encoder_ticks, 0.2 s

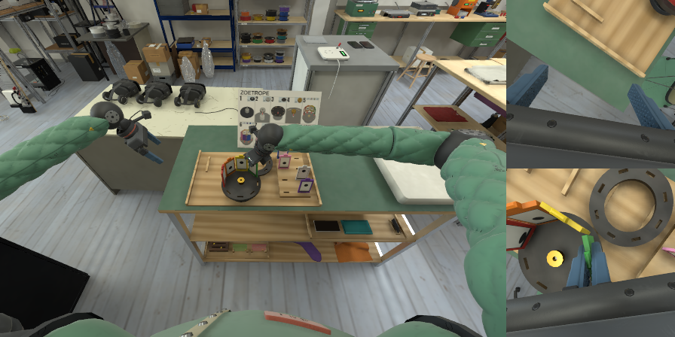R joints 72 36 -92 114 -124 65 39, 706 8 143, 29 29 -91, 70 -72 0, 5. L joints 38 65 -43 109 -94 73 -36, 723 392 194, 16 -41 -90, -93 -37 0, 110. Torso joints 886. Base. Head 0 48. Camera 143 4 743, 66 0 -75, 1 -100 0
2869,2463,1004,3349,642,2789,2488,5,2486,2793,1562,3286,979,2877,1642,110,886,0,0,2048,2052,2593

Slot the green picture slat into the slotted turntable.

2875,2460,1001,3334,674,2768,2414,0,2486,2793,1562,3286,979,2877,1641,110,886,0,0,2048,2052,2593
